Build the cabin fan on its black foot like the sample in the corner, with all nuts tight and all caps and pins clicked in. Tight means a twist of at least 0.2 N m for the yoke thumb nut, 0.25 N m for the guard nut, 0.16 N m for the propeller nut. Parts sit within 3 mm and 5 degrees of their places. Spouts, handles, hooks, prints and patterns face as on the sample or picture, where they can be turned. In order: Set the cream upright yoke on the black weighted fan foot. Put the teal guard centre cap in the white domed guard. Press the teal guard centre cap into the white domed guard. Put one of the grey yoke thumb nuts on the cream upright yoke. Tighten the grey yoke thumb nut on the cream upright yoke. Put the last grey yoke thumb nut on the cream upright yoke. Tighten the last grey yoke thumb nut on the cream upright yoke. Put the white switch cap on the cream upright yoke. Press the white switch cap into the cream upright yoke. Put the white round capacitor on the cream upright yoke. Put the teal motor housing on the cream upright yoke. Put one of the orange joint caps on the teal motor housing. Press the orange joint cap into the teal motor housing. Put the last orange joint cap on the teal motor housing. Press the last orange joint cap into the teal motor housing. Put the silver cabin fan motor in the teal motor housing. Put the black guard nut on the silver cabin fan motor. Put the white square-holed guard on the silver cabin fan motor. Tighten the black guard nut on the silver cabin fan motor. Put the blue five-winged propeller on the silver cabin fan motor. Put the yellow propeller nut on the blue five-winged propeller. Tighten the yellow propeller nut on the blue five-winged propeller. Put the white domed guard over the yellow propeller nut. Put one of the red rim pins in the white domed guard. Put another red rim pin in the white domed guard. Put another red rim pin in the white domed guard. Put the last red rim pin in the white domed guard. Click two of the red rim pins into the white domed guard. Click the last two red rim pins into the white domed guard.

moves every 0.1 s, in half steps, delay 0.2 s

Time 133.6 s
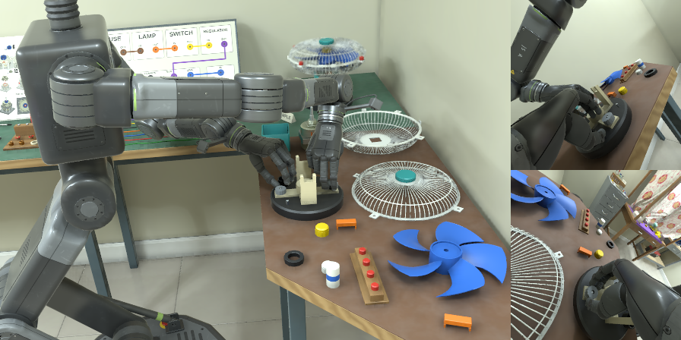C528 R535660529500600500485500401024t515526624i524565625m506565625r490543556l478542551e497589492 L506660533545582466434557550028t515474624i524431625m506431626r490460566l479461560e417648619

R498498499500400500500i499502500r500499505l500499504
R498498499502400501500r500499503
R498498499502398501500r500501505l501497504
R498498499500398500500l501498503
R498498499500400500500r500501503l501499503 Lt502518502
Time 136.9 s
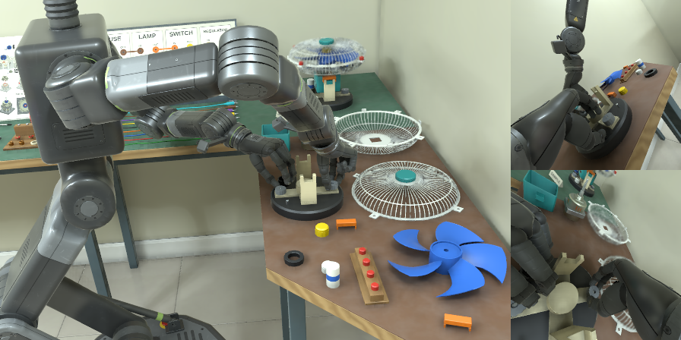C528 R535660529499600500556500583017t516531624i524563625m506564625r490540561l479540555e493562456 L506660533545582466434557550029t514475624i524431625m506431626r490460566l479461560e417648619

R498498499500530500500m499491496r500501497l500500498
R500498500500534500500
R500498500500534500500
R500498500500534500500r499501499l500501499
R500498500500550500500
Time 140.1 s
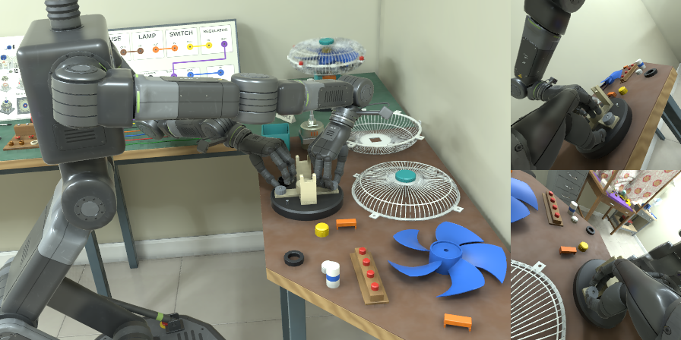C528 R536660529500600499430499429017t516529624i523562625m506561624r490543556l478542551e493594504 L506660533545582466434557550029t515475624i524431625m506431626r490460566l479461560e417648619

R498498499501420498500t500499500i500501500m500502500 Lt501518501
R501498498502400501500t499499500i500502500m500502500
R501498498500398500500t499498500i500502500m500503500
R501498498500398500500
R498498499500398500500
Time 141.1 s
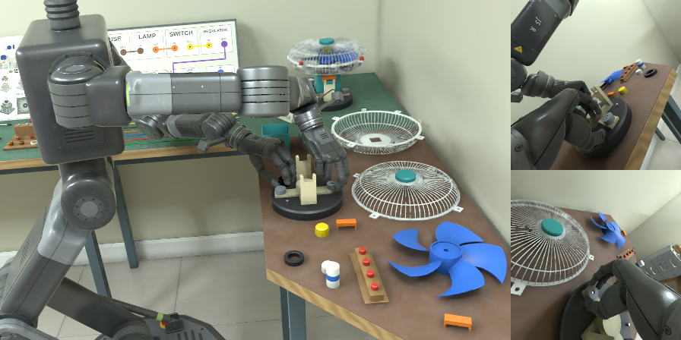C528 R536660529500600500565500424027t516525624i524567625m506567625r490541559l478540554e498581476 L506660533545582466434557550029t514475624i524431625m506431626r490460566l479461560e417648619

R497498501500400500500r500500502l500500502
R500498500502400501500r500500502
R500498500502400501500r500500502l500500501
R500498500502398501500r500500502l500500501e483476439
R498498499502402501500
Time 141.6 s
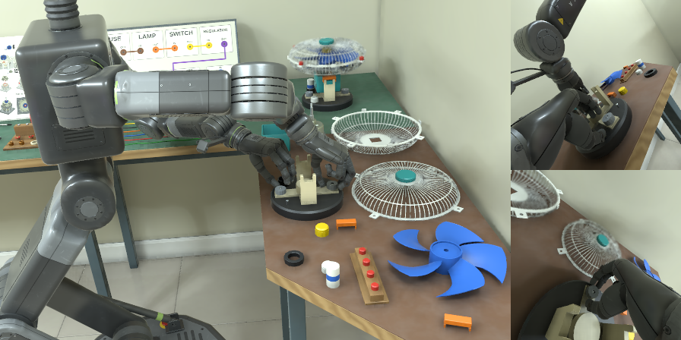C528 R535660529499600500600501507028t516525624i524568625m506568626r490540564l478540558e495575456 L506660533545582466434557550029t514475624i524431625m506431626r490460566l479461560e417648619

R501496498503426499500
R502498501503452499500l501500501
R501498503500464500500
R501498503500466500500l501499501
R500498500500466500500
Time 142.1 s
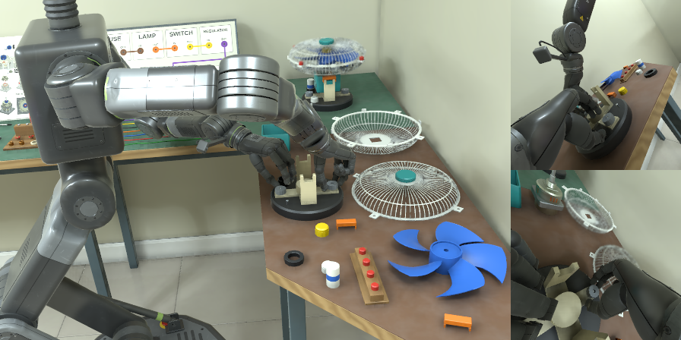C528 R535660529500600500573500568028t516525624i524568625m506568626r490540566l479540559e493569451 L506660533545582466434557550029t514475624i524431625m506431626r490460566l479461560e417648619

R500498500500470500500
R502496501500482500500
hold
hold
hold
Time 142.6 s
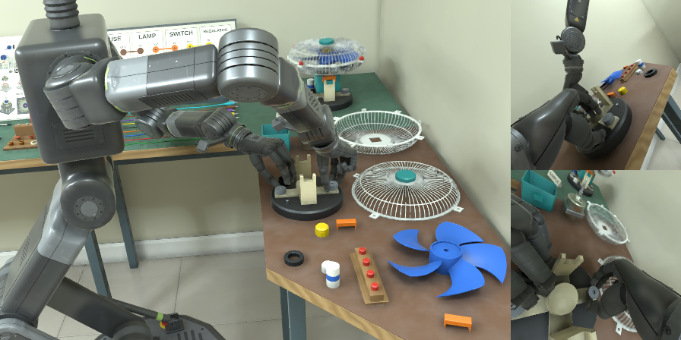C528 R535660529500600500555500583028t516525624i524568625m506568626r490540566l479539560e493563455 L506660533545582466434557550029t514475624i524431625m506431626r490460566l479461560e417648619

Rt499504500i500496500m500496500
Rt499505500i500495500m500495500
Rt500505500i500495500m500494500
Rt500505500i500494500m500494500 Lt503518501
Rt501504499i500498499m500498499
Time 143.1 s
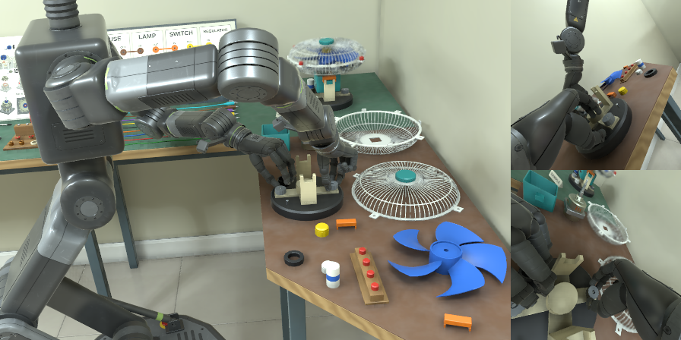C528 R536660529499600500556500583019t515529625i524563626m506563626r490540566l479539560e493563455 L506660533545582466434557550029t514475624i524431625m506431626r490460566l479461560e417648619

Rt501512496i499495498m500495497r500500498l500500498
Rt502519494i498492497m500492496r500500497l500500497
Rt502520493i498491497m500490496r500500497l501500497
Ri498490497r500500497l501501497
Rm499490496r500500497
R497498501500502500500r500500497l500500498
R497498501500514500500r500500497l500500498e500506496
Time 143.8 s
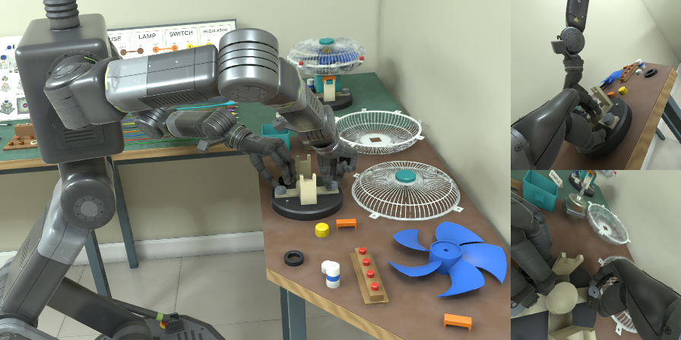C528 R535660529499600500556500583017t515531624i524563625m506563625r490540561l479540555e493563455 L506660533545582466434557550029t514475624i524431625m506431626r490460566l479461560e417648619

R497498501500526500500
R498498499500532500500r500501497l500501498
R500498500500534500500
R500498500500534500500
R500498500500538500500r499501499l500501499
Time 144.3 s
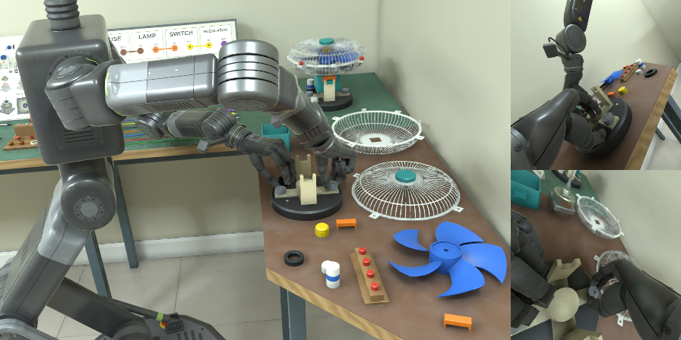C528 R535660529499600500572500570017t515531624i523563625m505563625r491541557l479540552e493568451 L506660533545582466434557550029t515475624i524431625m506431626r490460566l479461560e417648619

R500498500498562499500
R500498500498586499500e512526535
R500498500500600500500r500502499l500501499
R500498500500602500500
R500498500498602499500
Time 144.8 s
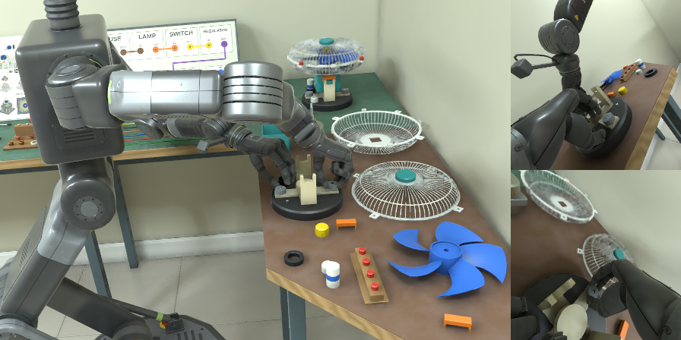C528 R535660529499600501599501515017t515531624i524563625m505562625r490542556l478542551e495575456 L506660533545582466434557550029t515475624i524431625m506431626r490460566l479461560e417648619

R499498497498602499500
R499498497498604499500
R499498497499602502500
R499498497499602502500
R499498497498602499500t500519494
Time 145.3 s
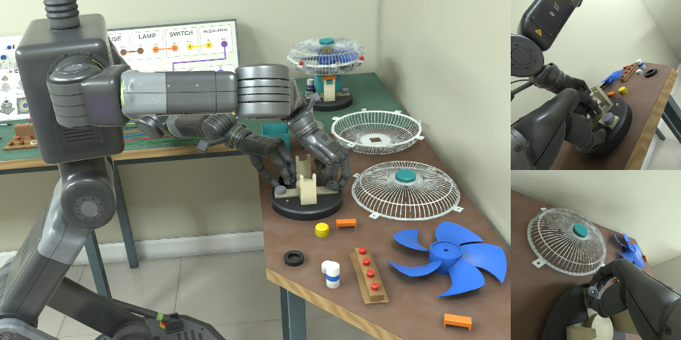C528 R536660529500600501572501430017t515530624i523562625m505562625r490543556l478542551e498582476 L506660533545582466434557550029t515475624i524431625m506431626r490460566l479461560e417648619

R498498499498602499500
R498498499500602500500
R496498498500600500500
R496498498500600500500
R498498499500600500500 Lt502517502
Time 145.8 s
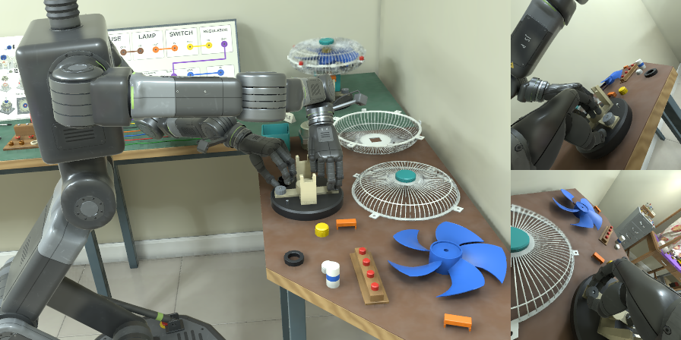C528 R536660529501600500487500401017t515530624i523562625m505562625r490543556l478542551e496590493 L506660533545582466434557550029t515475624i524431625m506431626r490460566l479461560e417648619

R496498498500594500500
R496498498500560500500
R496498498500522500500 Lt501517501
hold
hold
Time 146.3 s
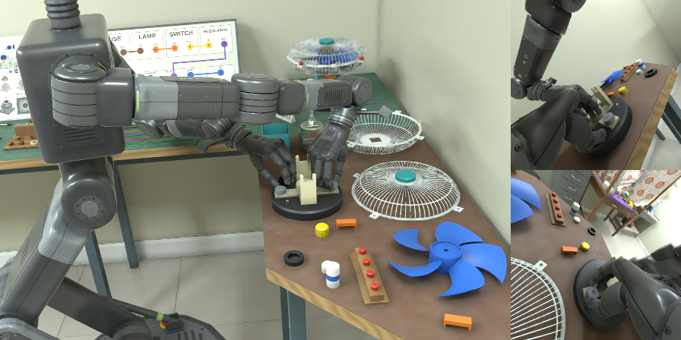C528 R536660529500600499430500428017t515530624i523562625m505561625r490543556l478542551e493594504 L506660533545582466434557550029t515475624i524431625m506431626r490460566l479461560e417648619

R498498499500500500500
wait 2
Lt501518501
Rt500512496i499495498m500496498
Rt500502500i500499500m500499500
R498498499503482499500t500499500i500501500m500501500
R498498499503444499500t500499500i500502500m500502500
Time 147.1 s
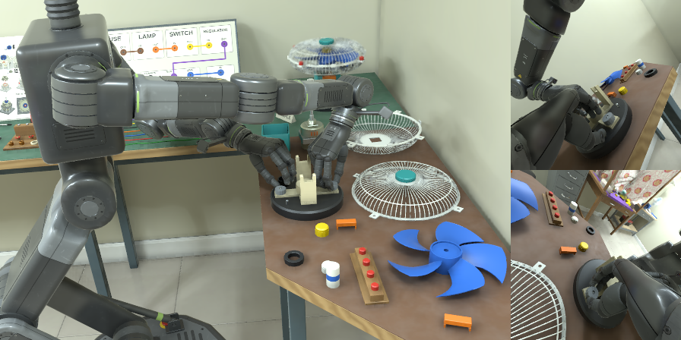C528 R536660529500600499430499429017t515529624i523562625m505561625r490543556l478542551e492595505 L506660533545582466434557550029t515475624i524431625m506431626r490460566l479461560e417648619

R500498500501412498500t499499500i500502500m500502500
R501498498500400500500t499498500i500502500m500503500
R501498498500398500500t500497500i500503500m500504500
R501498498500398500500m500503500 Lt502518502
R498498499500398500500t500499500i500502500m500503500r500498504l500498503
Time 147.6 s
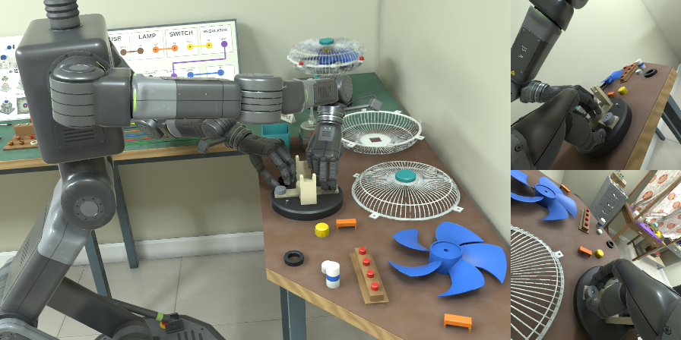C528 R536660529500600500485500401024t515526625i524565625m505565625r490543556l478542551e497590492 L506660533545582466434557550029t515475624i524431625m506431626r490460566l479461560e417648619

R498498499500398500500r500499503l501497505
R498498499500400500500t500501500i500501500m501501500r500498507l501498506
R498496499502400501500r500499504
R498498499502398501500r500500504l500500504
R498498499500398500500r500500502l500500502
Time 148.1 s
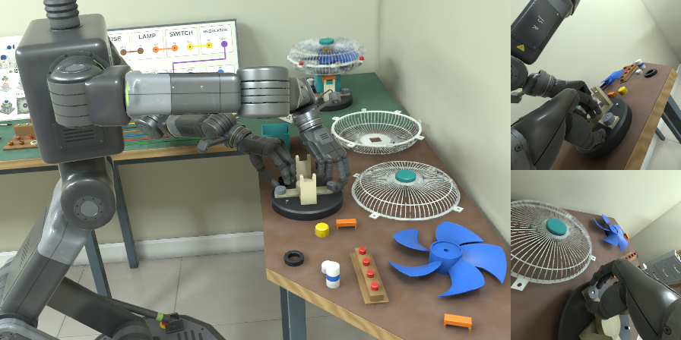C528 R536660529500600500570500428028t515525625i524568625m506568625r490541562l479539556e498581475 L506660533545582466434557550029t515475624i524431625m506431626r490460566l479461560e417648619

R498498499500400500500r500500502
R500498500502400501500l500500501
R500498500502400501500r500499501
R500498500503398499500r500499501e483474443
R500498500503408499500
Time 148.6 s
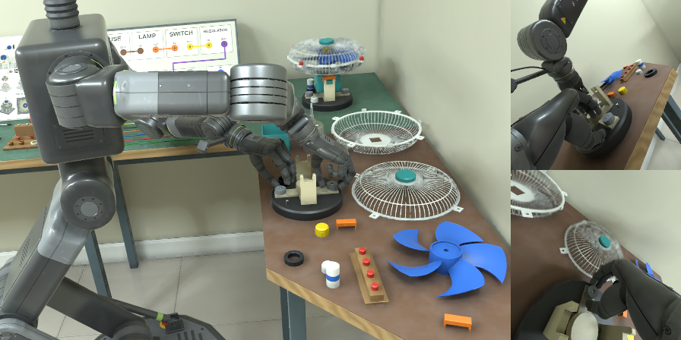C528 R535660529499600500599501512028t515525625i524568625m506568625r490541565l478539559e495575455 L506660533545582466434557550029t514475624i524431625m506431626r490460566l479461560e417648619

R502496501502434501500l501500500
R502498501500456500500
R501498503500464500500
R499498502500466500500
R500498500500466500500e502468523 Le495506497
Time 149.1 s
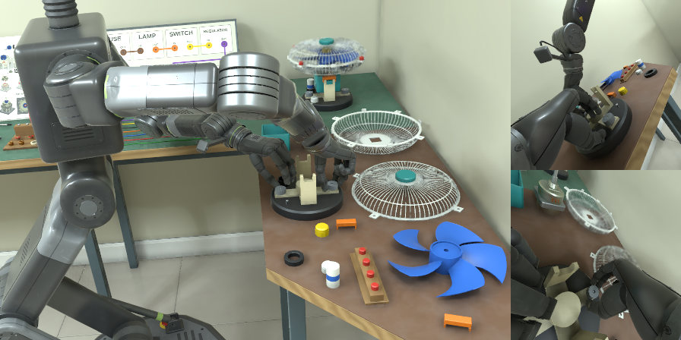C528 R535660529500600500572500569028t515525625i524568625m506568625r490540566l479539560e493568451 L506660533545582466434557550029t514475624i524431625m506431626r490460566l479461560e417647619

R500498500500472500500
hold
hold
R498500499500500500500
Lt502517501
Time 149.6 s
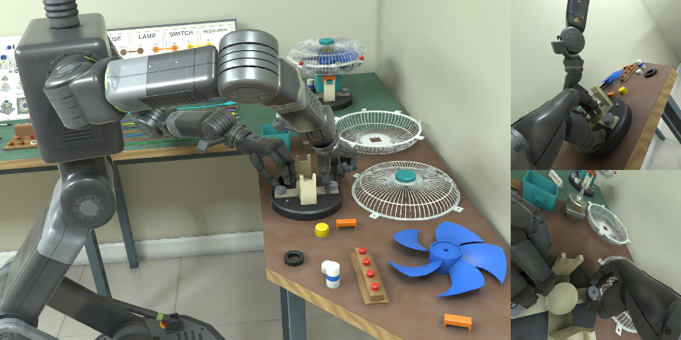C528 R536660529500600500555500583028t515525625i524568625m506568625r490540566l479539560e493563455 L506660533545582466434557550029t514475624i524431625m506431626r490460566l479461560e417648619

Rt500504500i500497500m500497500
Rt500506500i500495500m500495500
Rt500506500i500495500m500495500e499512488
Rt500505500i500495500m500495500
Rt500502500i500499500m500499500
Rt501509497i499496498m500496498r500500499l500500499
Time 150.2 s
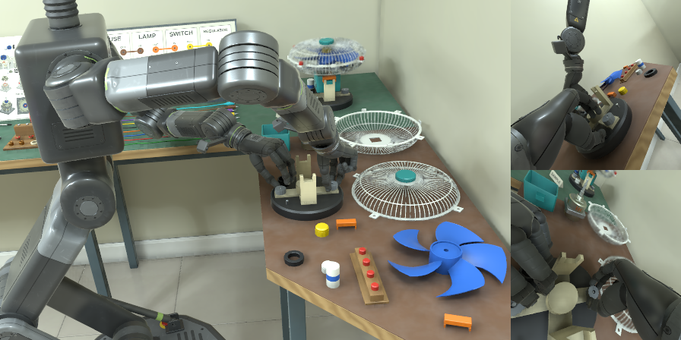C528 R535660529500600500555500583020t515529625i524564626m506564626r490540566l479539560e493565453 L506660533545582466434557550029t514475624i524431625m506431626r490460566l479461560e416648619

Rt502517494i499493497m499493496r500500497l500500497
Rt502521493i498490497m499490496
Rr500500497l501500497
Rr500500497
R500496500500502500500r500500497l501501498 Lt503517502
R497498501500514500500r500500497l500500498e500506496
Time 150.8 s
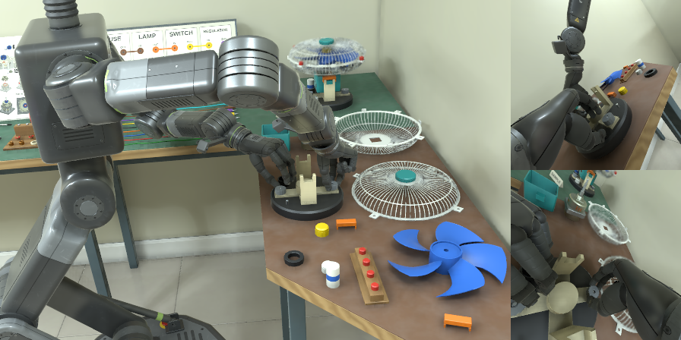C528 R535660529500600500555500583017t515531624i523563625m506563625r490540562l479539556e493565453 L506660533545582466434557550029t514475624i524431625m506431626r490460566l479461560e417648619

R497498501500528500500e498524481 Le496506498
R497498501500536500500r500501497l500500498e496542471
R500498500500540500500e496552471
R500498500500540500500
R500498500500554500500r499501499l500501499 Lt502517501
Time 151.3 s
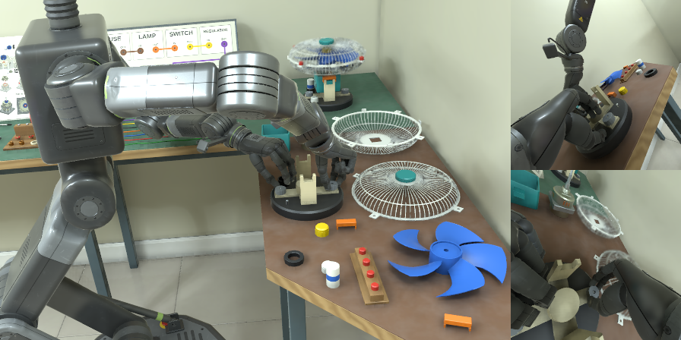C528 R535660529499600500573500568016t514531624i523563625m506563625r491540557l479540553e493572449 L506659533545582466434557550029t515475624i524431625m506431626r490460566l479461560e417648619

R500498500498578499500
R500498500498596499500
R501498498500602500500r500502499l500501499
R501498498500604500500e518514579
R501498498498602499500
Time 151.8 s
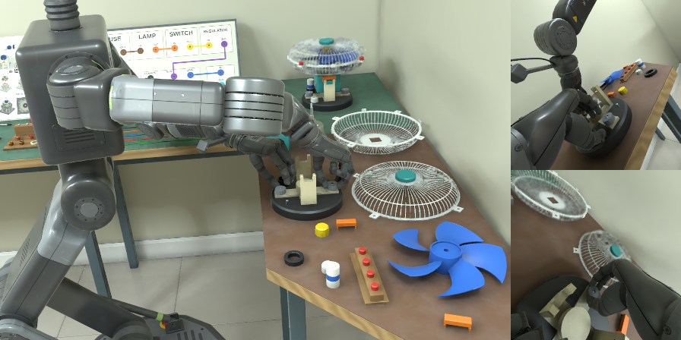C528 R535660529499600501600501504016t515531624i523563625m506563625r490542556l478541552e495580456 L506660533545582466434557550029t515475624i524431625m506431626r490460566l479461560e417649619

R499498497498602499500
R499498497498604499500
R499498497497604501500
R499498497499602502500
R499498497500602500500
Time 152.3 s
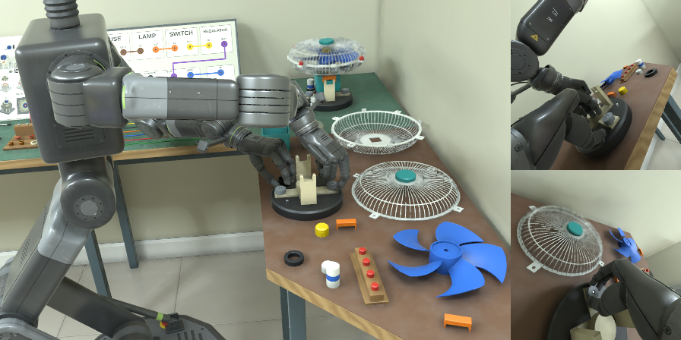C528 R536660529500600501564500423016t515531625i523563625m506563625r490543556l478542551e498586477 L506660533545582466434557550029t515475624i524431625m506431626r490460566l479461560e417648619

R497498496498600499500 Lt501518502
R497498496497602501500e486512566 L496514498
R497498496500602500500 Lt501518501
R499498497500602500500t500520493m500493497
R497498496500600500500 L496514498
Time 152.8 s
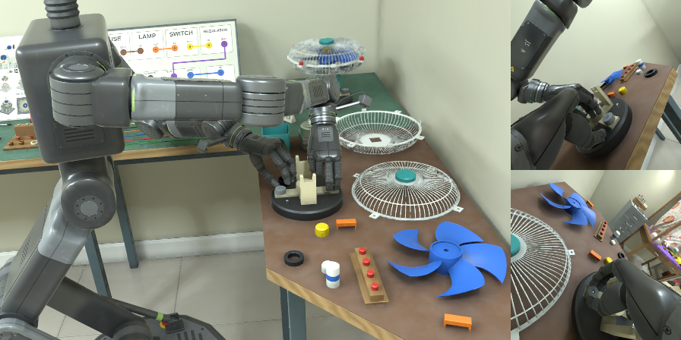C528 R536660529500600500476500403016t516531625i523563625m506562625r490543556l478542551e496592495 L506660533545582466434557550029t515475624i524431625m506431626r490460566l479461560e417648619

R497498496500574500500
R496498498500536500500
R496498498
hold
hold
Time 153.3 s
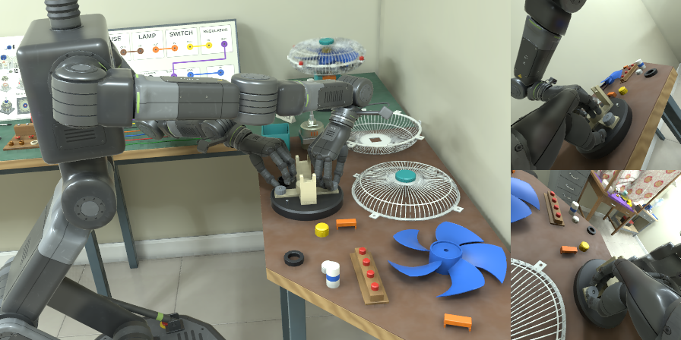C528 R536660529500600500430500429017t515530625i523562625m506562625r490543556l478542551e493595504 L506660533545582466434557550029t515475624i524431625m506431626r490460566l479461560e417648619

R496498498500500500500
hold
hold
Lt501517502
Rt501517495i499493498m500494498
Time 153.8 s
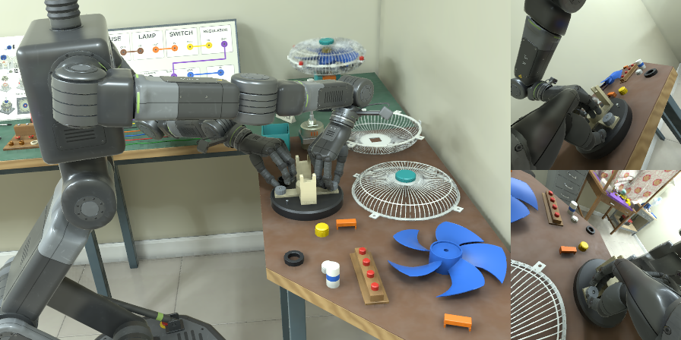C528 R536660529500600500429500429017t515530625i523562625m506562625r490543556l478542551e492595505 L506659533545582466434557550029t515475624i524431625m506431626r490460566l479461560e417648619

Rt500506498i500498499m500498499
R496498498501494498500t500499500i500501500m500501500
R498498499501460498500t500499500 Lt501517501
R501498498500422500500t499499500i500502500m500503500
R501498498500400500500t499499500i500503500m500503500
R499498497502398501500t499496500i500504500m500505500r500500501l500500501
R499498497502396501500t500497499r500498504l501498503
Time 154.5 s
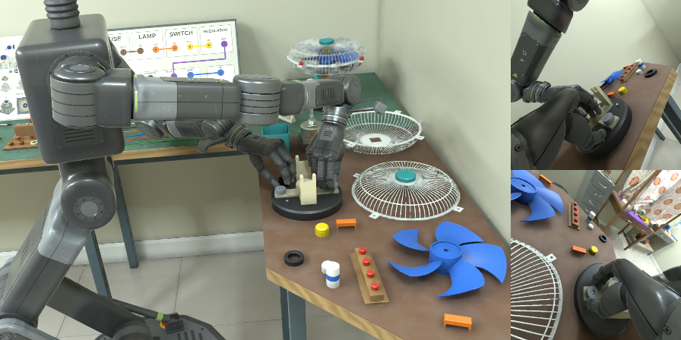C528 R535660529500600499467500405023t515527625i524565625m506565625r490543556l478542551e495592497 L506660533545582466434557550029t514475624i524431625m506431626r490460566l479461560e417648619

R501498498500396500500t500499499r500499503l501497504
R500498500500398500500r500498506l501497504
R498498499500400500500l500499504
R498498499500400500500r500500504
R498498499502398501500r500500502l500501503
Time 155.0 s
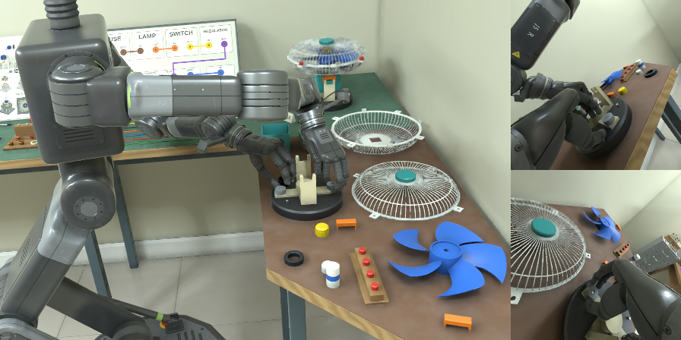C528 R536660529500600500557500418028t515525624i524568625m506568625r490540562l479538556e498584480 L506660533545582466434557550029t514475624i524431625m506431626r490460566l479461560e417648619

R498498499502400501500r500500502l501500502
R498498499502400501500r500500502
R499498502500400500500
R500498500501398498500r500500501
R498498499502398501500
